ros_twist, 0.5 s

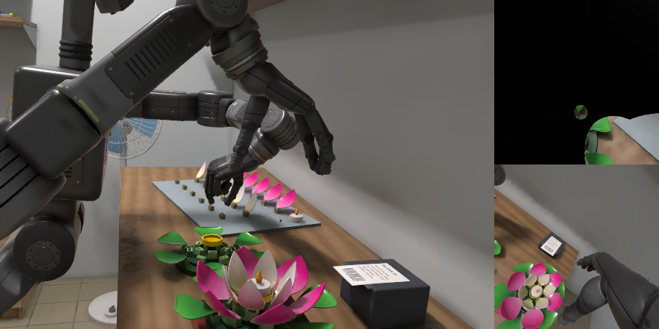R 329 -462 302, 0 0 -100, 100 0 0, 96, tips 15 -12 123, 21 106 124, 4 106 125, -13 107 122, -28 104 102. L 338 -54 128, -6 23 -97, 99 -11 -8, 11, tips 15 -29 125, 15 -66 126, 6 -43 74, -10 -41 66, -21 -39 59. Base. Camera 129 -1041 425, 26 94 -21, 97 -25 6

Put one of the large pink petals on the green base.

right_twist: {linear: {x: 0.000, y: 0.000, z: 0.000}, angular: {x: 0.00, y: 0.00, z: 0.00}}
right_gripper: {position: 0.096}
right_thumb: {thumb_x: 0.000, thumb_y: 0.000, thumb_z: 0.000}
right_index: {index_x: 0.000, index_y: 0.000, index_z: 0.000}
right_middle: {middle_x: 0.000, middle_y: 0.000, middle_z: 0.000}
right_ring: {ring_x: 0.000, ring_y: 0.000, ring_z: 0.000}
right_little: {little_x: 0.000, little_y: 0.000, little_z: 0.000}
left_twist: {linear: {x: 0.000, y: 0.000, z: 0.000}, angular: {x: 0.00, y: 0.00, z: 0.00}}
left_gripper: {position: 0.093}
left_thumb: {thumb_x: 0.000, thumb_y: 0.083, thumb_z: -0.004}
left_index: {index_x: 0.012, index_y: -0.078, index_z: -0.002}
left_middle: {middle_x: -0.002, middle_y: -0.109, middle_z: 0.103}
left_ring: {ring_x: 0.000, ring_y: 0.000, ring_z: 0.000}
left_little: {little_x: 0.000, little_y: 0.000, little_z: 0.000}
cmd_vel: {linear: {x: 0.000, y: 0.000}, angular: {z: 0.000}}
